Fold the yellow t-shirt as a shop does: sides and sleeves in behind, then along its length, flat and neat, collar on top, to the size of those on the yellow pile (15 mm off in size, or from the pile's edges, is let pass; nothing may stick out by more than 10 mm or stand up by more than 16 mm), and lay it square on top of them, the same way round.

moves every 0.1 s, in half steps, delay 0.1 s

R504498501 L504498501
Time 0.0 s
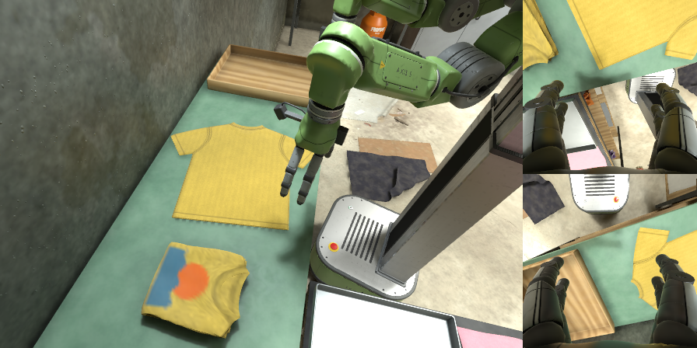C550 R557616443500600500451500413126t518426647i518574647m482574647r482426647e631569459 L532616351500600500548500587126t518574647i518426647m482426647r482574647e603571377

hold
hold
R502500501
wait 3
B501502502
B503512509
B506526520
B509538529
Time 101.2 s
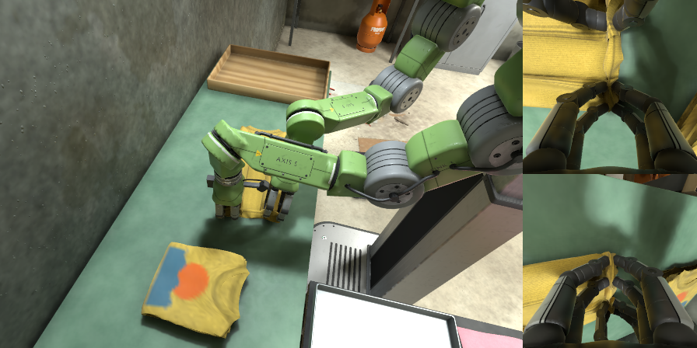C550 R518659352481593468491466406001t518494647i518511648m482510648r482492647e595604414 L490661354500600509491509401002t519509648i518490648m482492648r482509647e566599335

R500498500 L504502502
R500496500 L504500502
R502492502 L504498502
R502488504 L504494502i500518491
R502486504 L504488502498500498500
R502484504500502502500 L502482504
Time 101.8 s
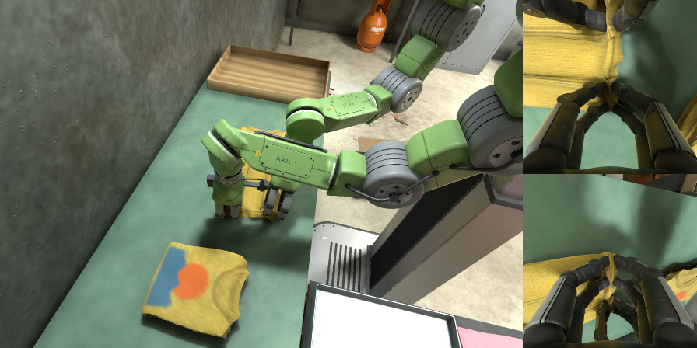C550 R518658353481593468491466406001t518494647i518511648m482510648r482492647e595604414 L491661355501600509491509401002t519509648i518490648m482492648r482509647e566599335

R502480506 L502478506498500500500
R502476506 L502476506498500500500
R503474508 L503474508496500500500
R505474510e500498500 L501470510e490500507
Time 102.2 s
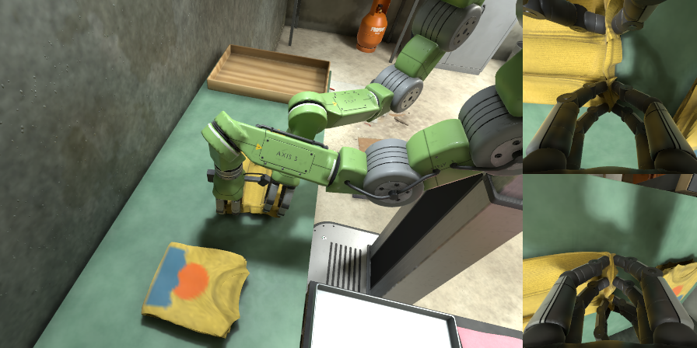C550 R518654354480593468490466406001t518494647i518511648m482510648r482492647e596604415 L491657355501600507491507401002t519509648i518490647m482492648r482509647e566598335

R503470514500500502500e504496506 L503468514496500498500
R503468516 L503466514
R503466518500500502500 L503464518496502498500
R506466522 L504464522496502498500
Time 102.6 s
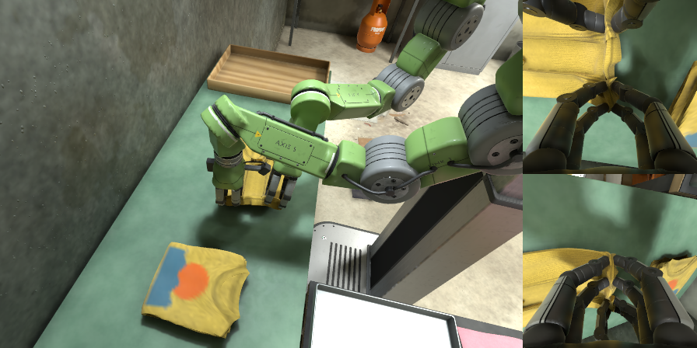C550 R518649356479593468490466406001t518494647i518511648m482510648r482492647e596604416 L491651358502600505491505401002t519509648i518490647m482492648r482509647e565596337

R504464526500500502500 L504462526496500498500
R504464530 L504462530494500498500
R506466534500502502500 L504462534
R505464538 L505460538496500498500
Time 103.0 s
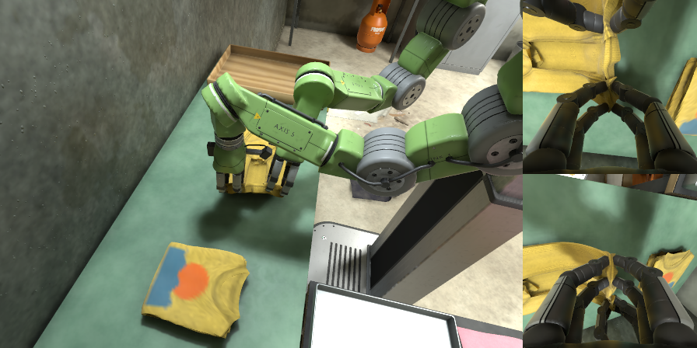C550 R519642361478592469491466406001t518494647i518511648m482510648r482492647e598604417 L492643362503600501490501400002t519509648i518490647m482492648r482509647e563594339

R507466542 L505462540
R505468544502500500500 L505464544498500498500
R507472546 L507468548
R506474550504500502500 L508470552498500498500
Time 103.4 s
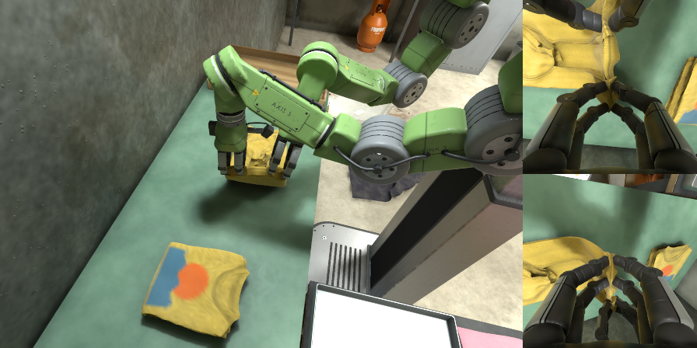C550 R520635369477592469490466407001t518494647i518511648m482510648r482492647e600603420 L492636370503600499490499400002t519509648i518490647m482492648r482509647e560589342

R508478554 L506474556
R508480552 L506478554e486486527
R504488534 L505486536e491494517
Le497500508
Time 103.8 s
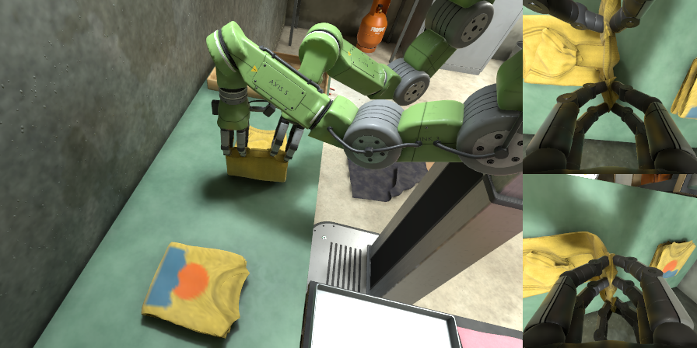C550 R521630380476592470491467406001t518494647i518511648m482510648r482492647e602603422 L493631381504600498490498400002t519509648i518490647m482492648r482509647e557585347

hold
L502500498
hold
hold
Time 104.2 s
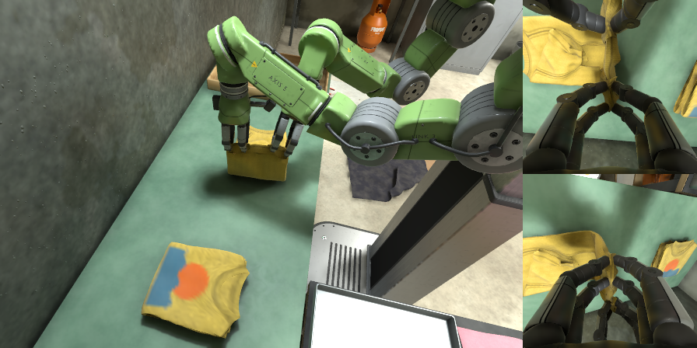C550 R521630381477593470491467406001t518494647i518511648m482510648r482492647e602603423 L493630383504600498490498400002t519509648i518490647m482492648r482509647e557585348

hold
hold
R504496524 L504494524498500500500
R507492548502500500500 L505490548
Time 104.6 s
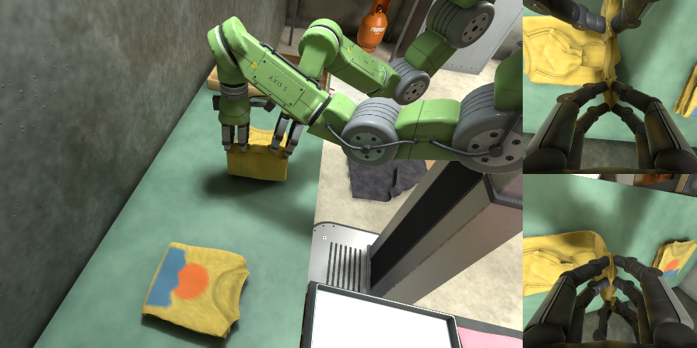C550 R521630381477593470490468406001t518494647i518511648m482510648r482492647e602603423 L493630383504600498490498400002t519509648i518490647m482492648r482509647e557585348

R508492562 L507490564498500500500
R508498562502500502500 L509496564
R508504560 L508500562
R508508558504500500500 L508504560500500500500
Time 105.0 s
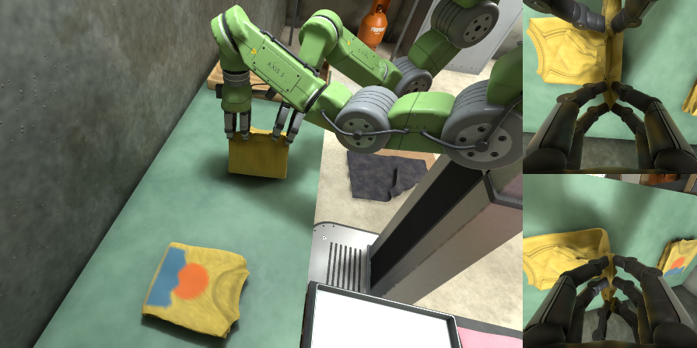C550 R522629392476593471491468406001t518494647i518511648m482510648r482492647e605603425 L494629394505600496490497401002t519509648i518490647m482492648r482509647e554583354

R506510556506500500500 L508508556
R506516552506500500500 L508514554502500500500
R506520550506502500500 L506518552504500502500
R507522548506502500500 L506520550506500502500
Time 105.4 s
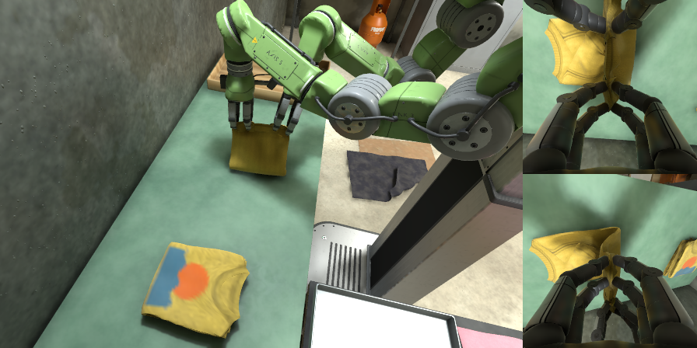C550 R523631404476593473491471405001t518494647i518511648m482510648r482492647e609603426 L496631406505600496490496401002t519509648i518490647m482492648r482509647e552581361

R507524544506500500500 L507524544
R507526540506500500500 L507526540504500502500
R505528536 L505528538
R504530534504500500500 L504530534504500502500
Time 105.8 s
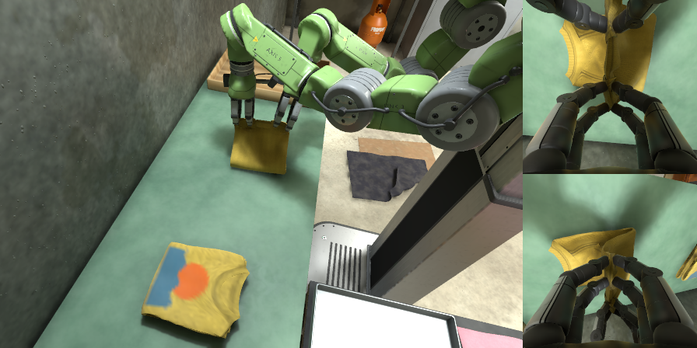C550 R524636414477594477490474404001t518494647i518511648m482510648r482492647e611604426 L496636416505600498490499400002t519509648i518490647m482492648r482509647e551581365

R504530528504500500500 L504530530
R504530526506500500500 L504530524504500502500
R504528522 L504528522
R503526518504500500500 L505528518
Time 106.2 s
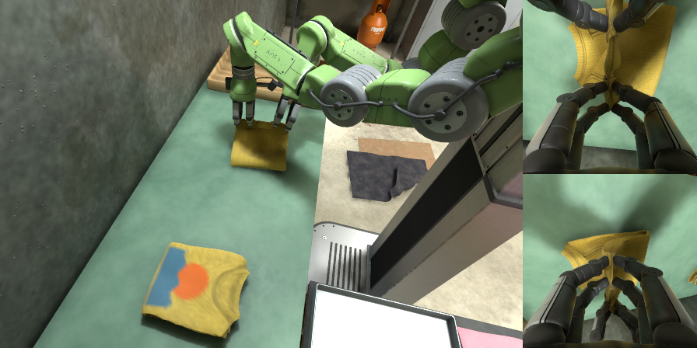C550 R525643420477595479490477403001t518494647i518511648m482510648r482492647e613604426 L497643422504600500490500400002t519509648i518490647m482492648r482509647e550581369

R503526514504500500500 L503526516
R503526512 L503526512504500500500
R503522510504500502500 L503520510
R503520508 L502520506
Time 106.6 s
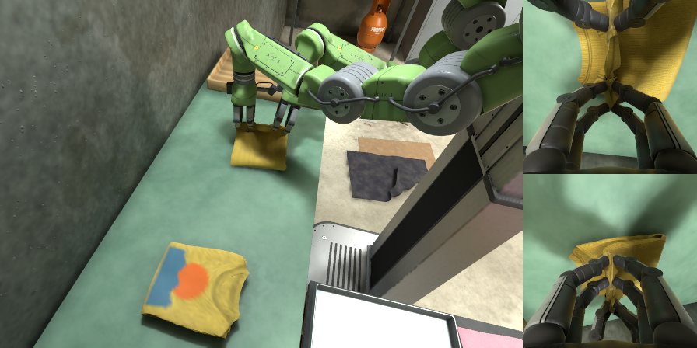C550 R525648424477596481490479403001t518494647i518511648m482510648r482492647e614605426 L497648426504600501490502400002t519509648i518490647m482492648r482509647e549581371

R502518506 L502518506502500502500
R502516506502502500500 L502516504
R502512504 L502512502
R502510502502500500500 L502508502
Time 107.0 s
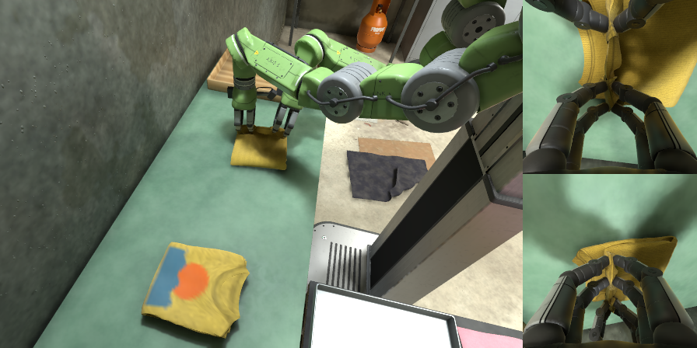C550 R525652426477596483490480403001t518494647i518511648m482510648r482492647e615605426 L498653428504600503491503400002t519509648i518490647m482492648r482509647e549581371

L502506502
R502502498
hold
R502500498
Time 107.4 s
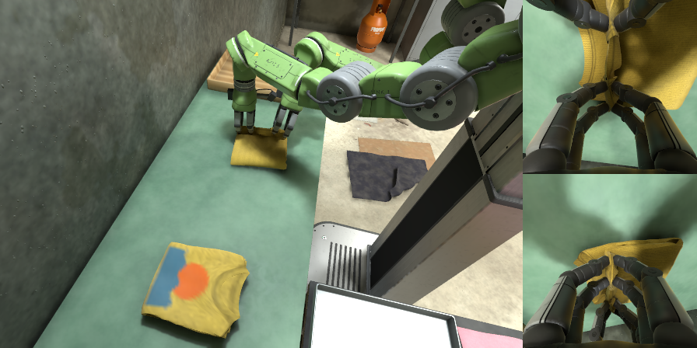C550 R525654426477596484490481402001t518494647i518511648m482510648r482492647e615605426 L498654428504600503490503401002t519509648i518490647m482492648r482509647e549581372

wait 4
L502500496
hold
hold
hold
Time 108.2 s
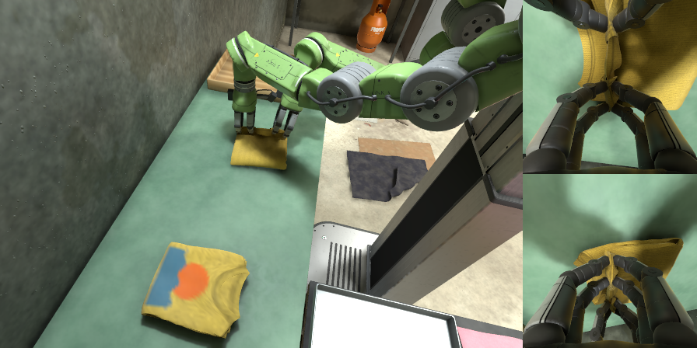C550 R525654426477596484490481402001t518494647i518511648m482510648r482492647e615605426 L498654428504600503490503401002t519509648i518490647m482492648r482509647e549581372

Rt501510494i500483491m500484492r500514493 Lt500489494i500515493m500515492r500486493
R500500498t501498498i500495496m500497496r500501497 Lt500500498i500503497m500502497r500498497
Rt500485499i500510498m500511498r500487499 Lt500513499i500489499m500487499r500512499
Rt500482500i500516499m500516500r500483500 Lt500517500i500484500m500482500r500517500
R502498498t500484500i500516500m500516501r500483501 Lt500515500i500483501m500483501r500517501
Rt500493500i500509500m500508500r500491500 Lt500507499i500491500m500491500r500509500
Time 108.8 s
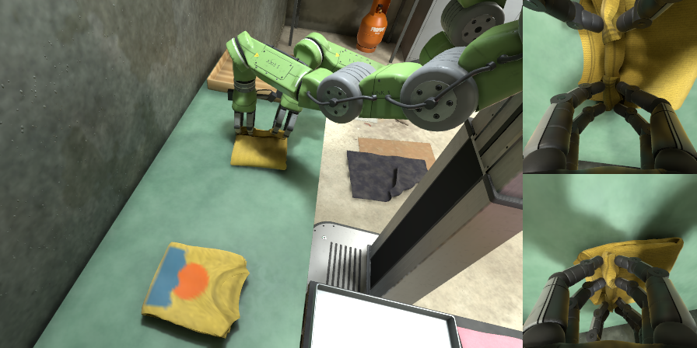C550 R525654426477596484490481402021t518480646i518518646m482518646r482482646e615605426 L498654428504600503491503401022t519520647i518482646m482483647r482517646e549581372

Ri500503500m500503500r500497500 Lt500501500i500497500r500503500
hold
Rt500501500
R502498502 L502498502
R502498506 L502498506
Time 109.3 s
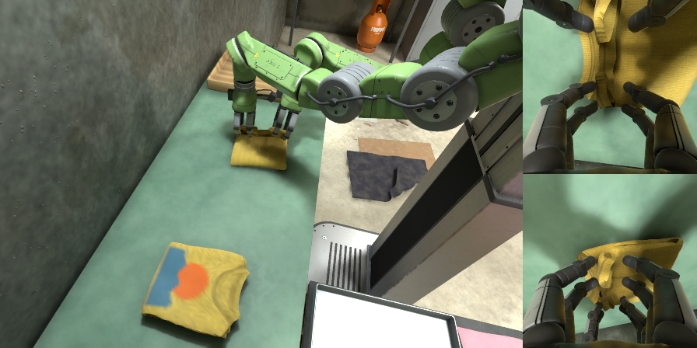C550 R525654426477596484490481402037t518473646i518526646m482526646r482474646e615605426 L498654428504600503490503401037t519526647i518473647m482474647r482526647e549581372

R503498508 L503498508
R503500508 L503496508
R503500510 L501496510
R503500510 L501496510
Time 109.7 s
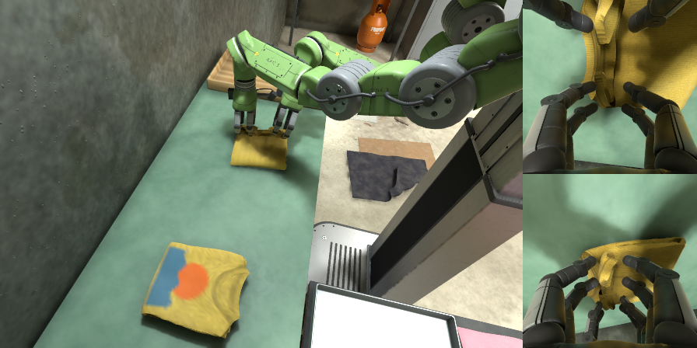C550 R526654428477596484490481402036t518474646i518526646m482526646r482474646e615605426 L498654430504600503490503400036t519526647i518473647m482474647r482526647e548580373

R503498510 L503498508
R503498508 L504498506
R502498506 L502498506
hold
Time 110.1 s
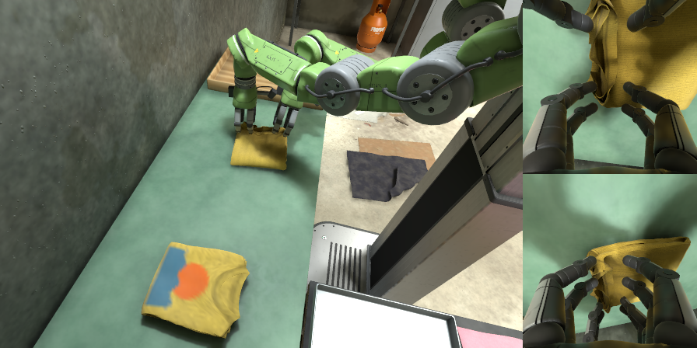C550 R526654430477596483490481402036t518474646i518526646m482526646r482474646e615605426 L498654432504600503490503401036t519526647i518473647m482474647r482526647e548579374

hold
L502498498
hold
hold
R502502500504500498500 L502500498504500502500
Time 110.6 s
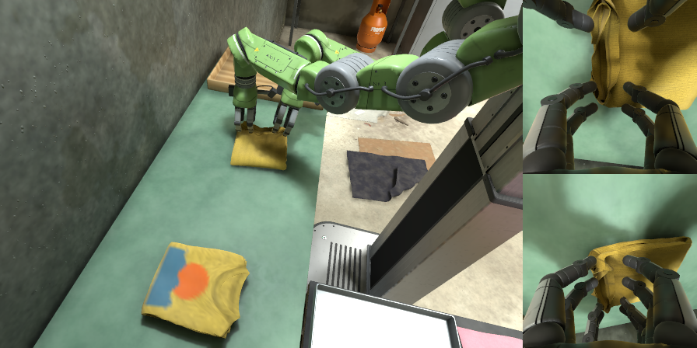C550 R526654430477596484490481402036t518474646i518526646m482526646r482474646e615605426 L498654432504600503490503401036t519526647i518473647m482474647r482526647e548579375

R504504500506500498500 L502502500506500502500
R502506500508500497500 L502502502506500504500
R502506504510500495500 L502502504508500503500
R500506506510498495500 L504504506508500503500
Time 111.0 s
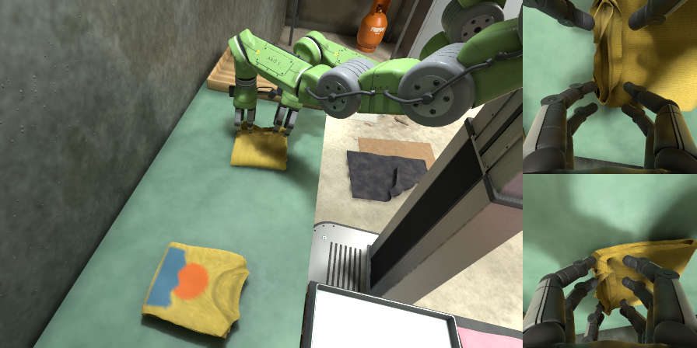C550 R526655431479597488490485402036t518474646i518526646m482526646r482474646e615605426 L498654433502600506490507401036t519526647i518473647m482474647r482526647e549580374

R501504510508498495500 L503504508508500501500
R501502512504500498500 L503502512504500502500
R501500516 L503500514
R503500516 L503498516
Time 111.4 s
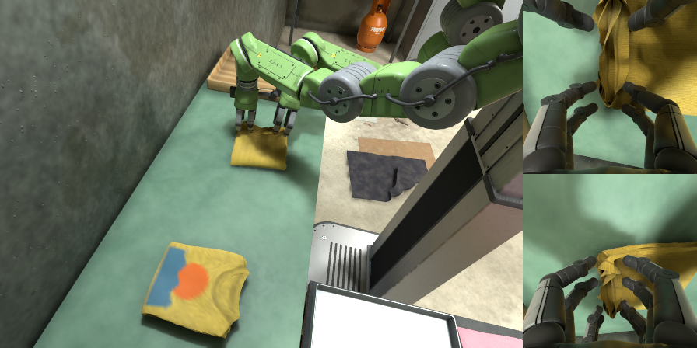C550 R526656433482598492490490401036t518474646i518526646m482526646r482474646e613605426 L498655436501599511490511401036t519526647i518473647m482474647r482526647e550582373

R503500518 L503498518502500500500
R503500518 L503498518
R503498518 L503500518
R503498516 L503500516
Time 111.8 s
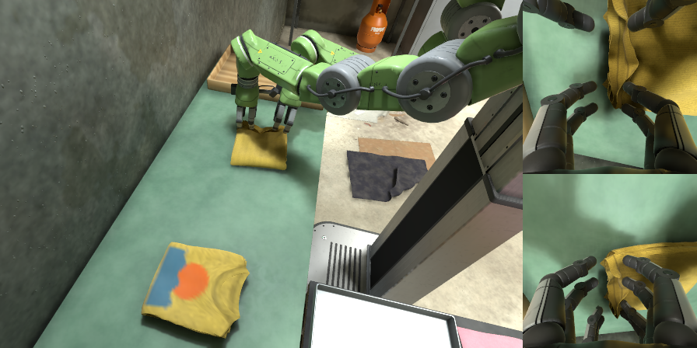C550 R527657437482598491490489401036t518474646i518526646m482526646r482474646e613605426 L499656439501599511490511401036t519526647i518473647m482474647r482526647e549580375

R503500516 L503498516
R503500510 L505498510
hold
hold
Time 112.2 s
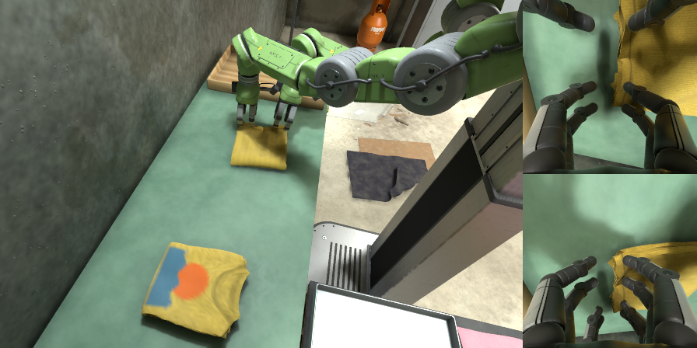C550 R527657440482598491490489401036t518474646i518526646m482526646r482474646e613605426 L499656443501599511490511401036t519526647i518473647m482474647r482526647e548577378

hold
hold
R500498498
hold
hold
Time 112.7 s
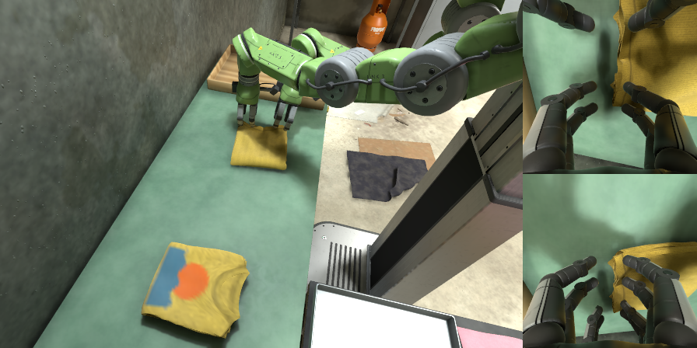C550 R527657440482598492490490401036t518474646i518526646m482526646r482474646e613605426 L499656442501599511490511401036t519526647i518473647m482474647r482526647e548577378

R502502500 L500502498
R502504500 L500504500
R502506502 L502504502
R502506504 L502504504
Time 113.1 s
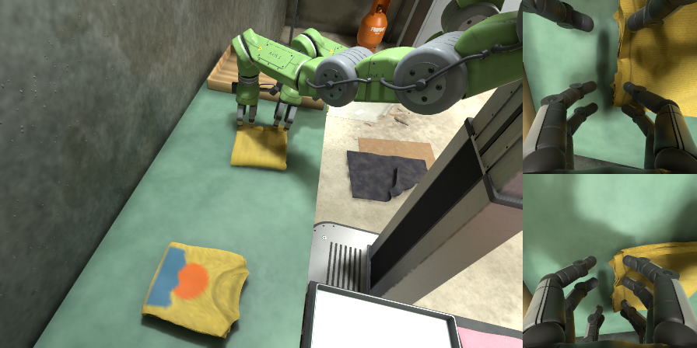C550 R527657441482598491490489401036t518474646i518526646m482526646r482474646e613605426 L499656443501599511490511401036t519526647i518473647m482474647r482526647e548577379

R503504508 L502504506
R503502508 L503502508
R503502508 L503500508
R503502508 L505500508
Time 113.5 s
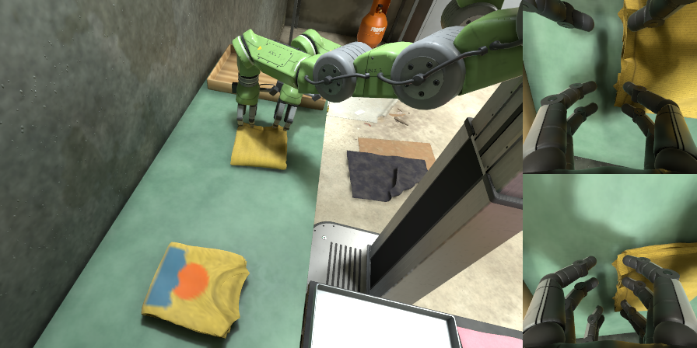C550 R527658442482598491490489401036t518474646i518526646m482526646r482474646e612605427 L499657444501599511491511401036t519526647i518473647m482474647r482526647e547575380

R503502508 L503500508
R502500506 L502500506
R502500506 L502500506
R502500506 L504502504
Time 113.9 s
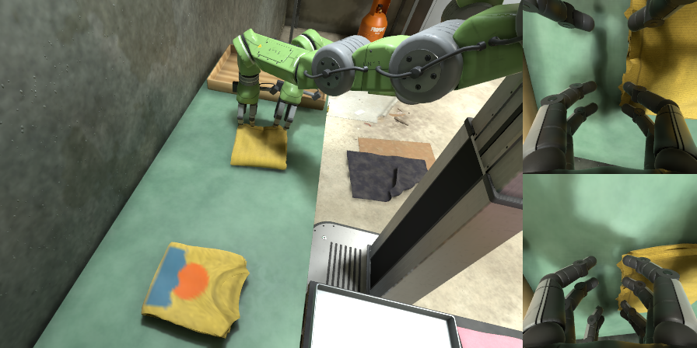C550 R527659444482598491490489401036t518474646i518526646m482526646r482474646e612605427 L499658446501599511490511401036t519526647i518473647m482474647r482526647e546573382

L502498502
hold
hold
hold
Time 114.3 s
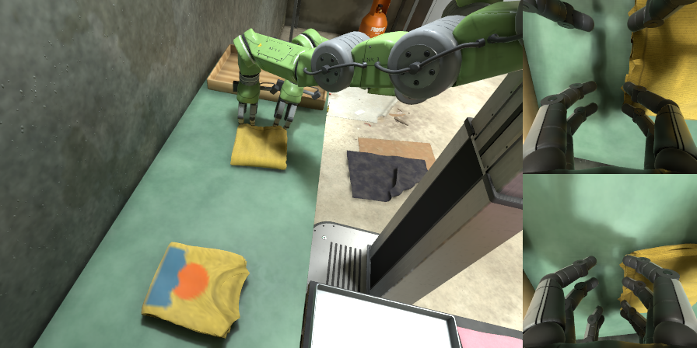C550 R527659445482598491490489401036t518474646i518526646m482526646r482474646e612605427 L499658447501599511490511401036t519526647i518473647m482474647r482526647e546572383

R500492498t500503500i500497500m500497500r500503500 L502492498t500496500i500504500m500503500r500497500
R500486498t500505500i500496500m500495500r500505500 L502486498t500494500i500505500m500505500r500495500
R502478498i500496500 L502478498i500506500m500505500r500495500
R502474496t500501500i500499500m500499500r500501500 L502472496502500500500t500497499i500504499m500503499r500497499
R502470494502500502500t500503499i500495499m500495499r500505499 L500468494504500500500t500493498i500509498m500509498r500491498
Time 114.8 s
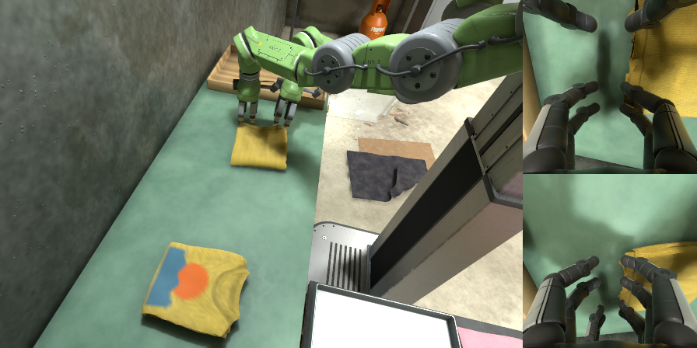C550 R527657445482598491490489401028t518478646i518523646m482522646r482478646e612605427 L499656447501599511490511401027t519521647i518478647m482478647r482522647e546573383

R501470490504500502500t500501500i500499500m500498500r500502500 L501470490506500498500t499500500i500501500m500501500r500499500
R501470488506500502500t500502499i500497499m500497499r500503499 L501470486506500498500t500502501
R499468482506500500500t500505499i500492498m500492498r500508498 L501470482508500497500
R498468476508500499500t500500501i500499500m500499500r500501500 L500470476508500497500t500501500
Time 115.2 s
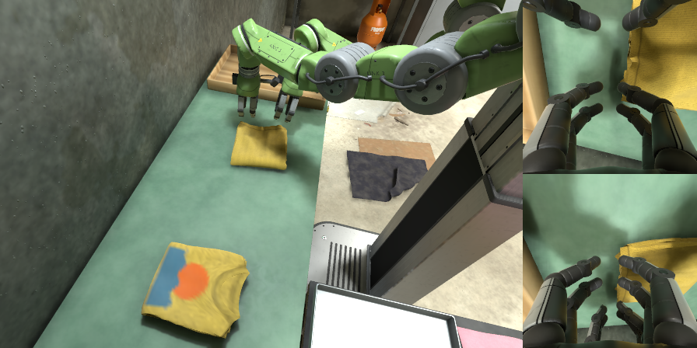C550 R527651444480598494490492401024t518480646i518520646m482520646r482480646e612605427 L499650446502599515491515402021t518519646i518482646m482481646r482519646e548576379

R498468472508500501500t500502499i500496499m500496499r500504499 L500470470508502497500e508526465
R497470464508500501500t500497501i500504502m500504502r500496502 L499470464510502497500e509526463
R497470458506500502500 L497470458510500497500e507526461
R497470452506500502500m500504501r500496501 L497472452510500497500
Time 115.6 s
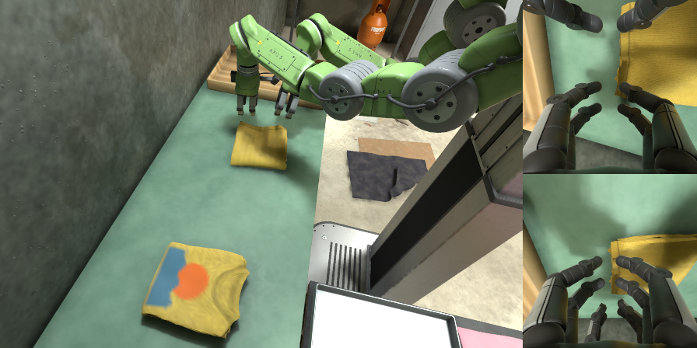C550 R527645439480598499490497401019t518482645i518517645m482516645r482484645e613604426 L499644441503598521490521403023t518520647i518481647m482480646r482520646e550581371

R498474446506500502500 L496476446508500497500
R496474440508500501500 L496476440508500497500
R493476436508500501500 L495478436508500495500
R493478432506500502500 L495480432508502495500
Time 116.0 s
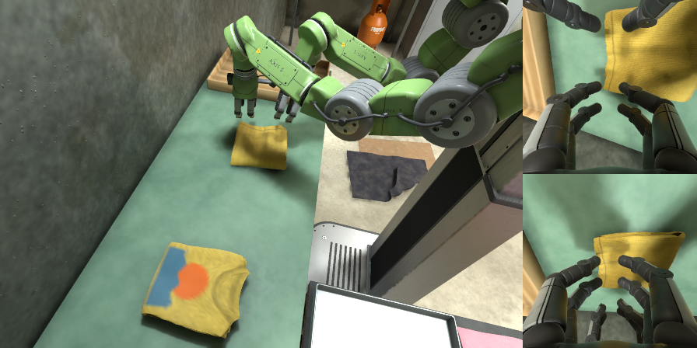C550 R526639428479598504490502401024t518480647i518520647m482520646r482480646e612603426 L498639431505596527491528404023t518520647i518481647m482480646r482520646e553586363

R495480430506500502500 L495482432508502497500
R495482430506500502500 L495486430508500497500
R495484430 L497488430508500497500
R493486432504498500500 L497488432508500497500
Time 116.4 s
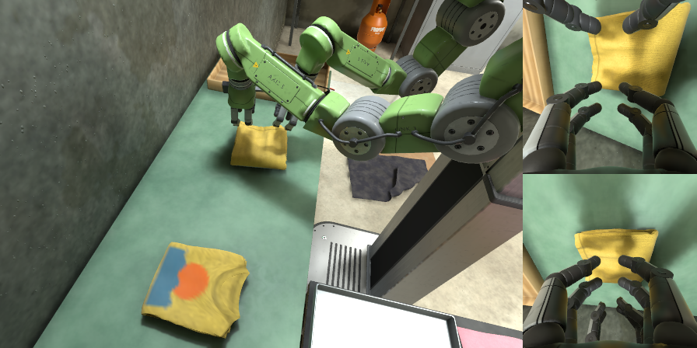C550 R524635415478597510489508401024t518480647i518520647m482520646r482480646e608602425 L497635417507594533491534406023t518520647i518481647m482480646r482520646e556589353

R495488434504498500500 L495490436506500498500
R496490440504500502500 L496492440504500498500
R496492446 L496494446504502498500
R497494456502500502500 L499494456
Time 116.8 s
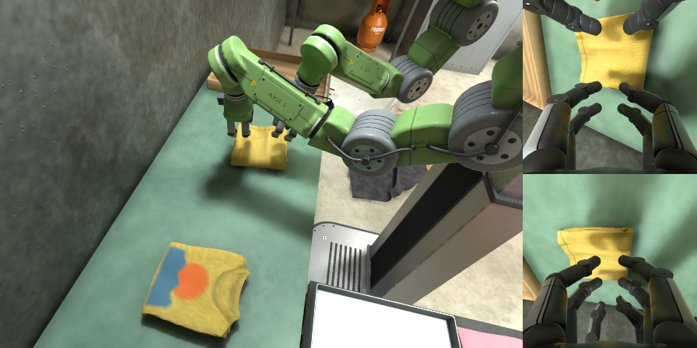C550 R523633401477597513490511401024t518480647i518520647m482520646r482480646e603601422 L496633404508592538491538408023t518520647i518481647m482480646r482520646e558591346

R497494464 L500496466502500498500
R500496476502500500500 L500496476
R501496486 L501498486502500500500
R502498494 L502498494
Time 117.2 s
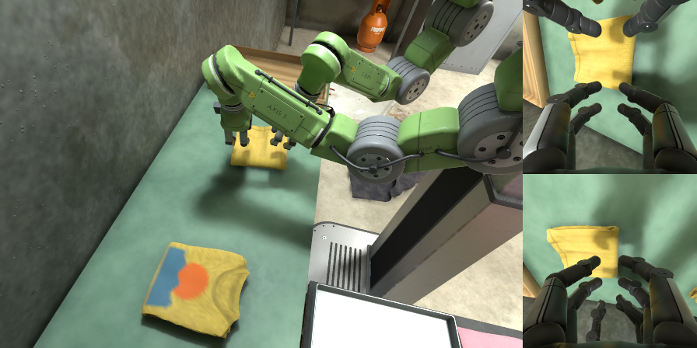C550 R522632394477596515489512401024t518480647i518520647m482520646r482480646e599600419 L495632396509591540492540409023t518520647i518481647m482480646r482520646e559591343

L502500498
hold
hold
hold
hold
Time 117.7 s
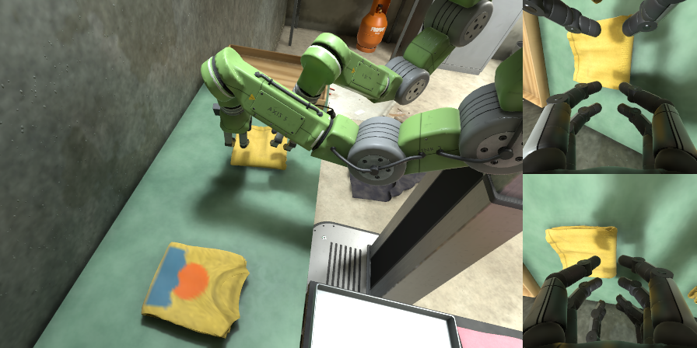C550 R522632393477596515490513401024t518480647i518520647m482520646r482480646e599600418 L495632395509591540491541409023t518520647i518481647m482480646r482520646e559591342

L502498502
hold
R502498502
hold
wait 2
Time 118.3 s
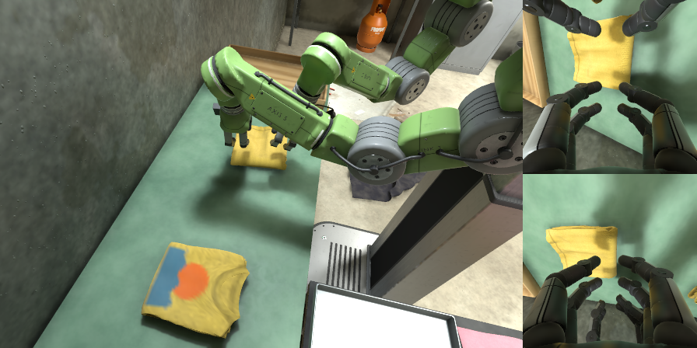C550 R522632393477596515490513401024t518480647i518520647m482520646r482480646e599600418 L495632396509591540491541409023t518520647i518481647m482480646r482520646e559591342

R502504500 L502504500e498506502
R502516500e498522500 L502516500e498520500
R502534500e498538500 L502532500e496538502
R502548500e498552500 L502546500e496550502
R502556500e500556500 L502554502e498554500
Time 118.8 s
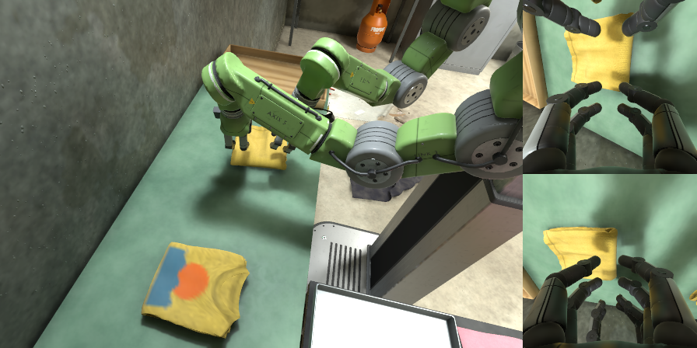C550 R522635393477596515490513401024t518480647i518520647m482520646r482480646e599604418 L495636395509591540491541409023t518520647i518481647m482480646r482520646e559595342

R502556500e500552500 L502556502e498552500
R502550500e500548500 L502550500e498550500
R502538500e498544500 L502538500e498544500
R502518500e498526498 L502518500e496526500
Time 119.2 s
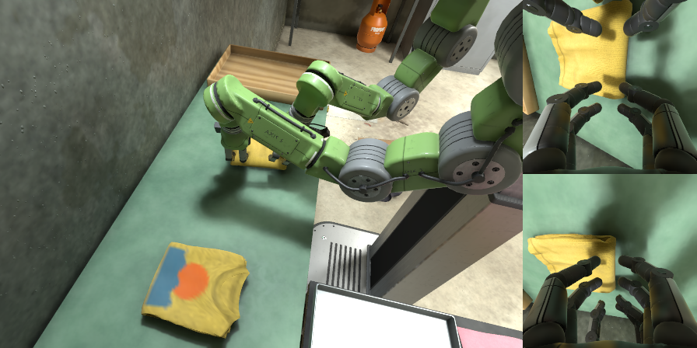C550 R522647393477596515490513401024t518480647i518520647m482520646r482480646e599615418 L495647396509591540491541409023t518520647i518481647m482480646r482520646e559606343

R502504500
hold
hold
hold
